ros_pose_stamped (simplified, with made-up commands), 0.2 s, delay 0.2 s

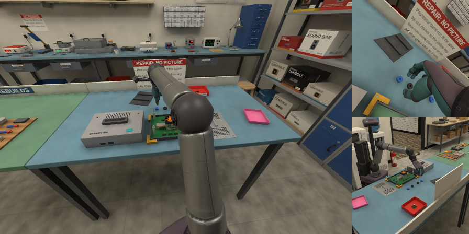R 696 -59 944, -1 0 -100, 96 -29 -1, 37, tips 15 20 124, 24 72 125, 6 72 125, -10 40 66, -21 39 59. Base. Head -24 37. Camera 22 118 1341, 73 -32 -61, -41 -91 0
pose: {position: {x: 0.6962, y: -0.0585, z: 0.9437}, orientation: {x: -0.804, y: -0.595, z: 0.006, w: 0.002}}
gripper: {position: 0.0370}
thumb: {thumb_x: 0.0153, thumb_y: 0.0202, thumb_z: 0.1245}
index: {index_x: 0.0237, index_y: 0.0725, index_z: 0.1253}
middle: {middle_x: 0.0063, middle_y: 0.0719, middle_z: 0.1254}
ring: {ring_x: -0.0100, ring_y: 0.0401, ring_z: 0.0661}
little: {little_x: -0.0214, little_y: 0.0392, little_z: 0.0592}
base: {forward: 0.0000, left: 0.0000, turn_left: 0.000}
head: {pan: -0.419, tilt: 0.649}

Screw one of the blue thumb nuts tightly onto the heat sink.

pose: {position: {x: 0.7218, y: -0.0563, z: 0.9060}, orientation: {x: -0.804, y: -0.595, z: 0.002, w: 0.000}}
gripper: {position: 0.0358}
thumb: {thumb_x: 0.0153, thumb_y: 0.0212, thumb_z: 0.1245}
index: {index_x: 0.0237, index_y: 0.0715, index_z: 0.1253}
middle: {middle_x: 0.0063, middle_y: 0.0729, middle_z: 0.1254}
ring: {ring_x: -0.0100, ring_y: 0.0401, ring_z: 0.0668}
little: {little_x: -0.0214, little_y: 0.0392, little_z: 0.0602}
base: {forward: -0.0001, left: 0.0001, turn_left: 0.000}
